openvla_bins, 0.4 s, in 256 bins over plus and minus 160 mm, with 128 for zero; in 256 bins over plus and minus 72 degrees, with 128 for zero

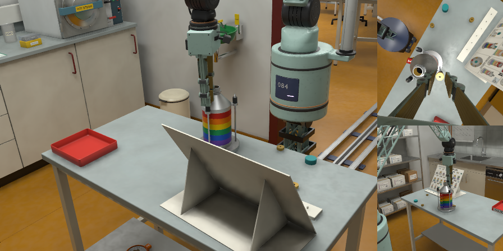R 65 -99 1390, 7 90 44, -30 44 -85, 34. Base. Camera 756, -6 -90 -44

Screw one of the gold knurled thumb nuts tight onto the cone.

128 128 128 124 72 101 50 128 128 128
